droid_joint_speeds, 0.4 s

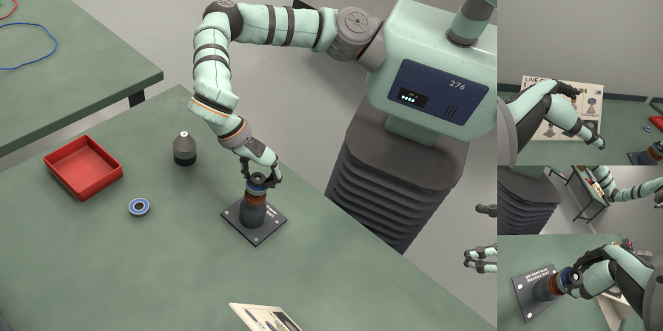R joints 81 78 -64 92 158 -93 -42, 486 -259 156, 0 0 -100, -15 99 0, 32, tips 13 17 104, 21 61 106, 6 62 106. L joints 70 53 -18 102 101 -76 90, 563 96 348, 0 -84 -55, -100 5 -8, 81, tips 13 10 103, 18 -89 104, 3 -89 105. Torso joints 224. Base. Camera 993 -79 806, -61 -25 -75, -46 88 8

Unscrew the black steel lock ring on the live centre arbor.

[-0.02, 0.46, -0.10, 0.74, -1.15, 1.28, 1.45, 0.53, -0.001, -0.003, 0.000, -0.002, 0.003, 0.000, 0.000, 0.000, 0.000, 0.00, 0.00, 0.00, -0.01, 0.00, 0.00, -0.01, 0.00, 0.000, 0.000, 0.000, 0.000, 0.000, 0.000, 0.000, 0.000, 0.000, 0.000, 0.000, 0.000, 0.000]
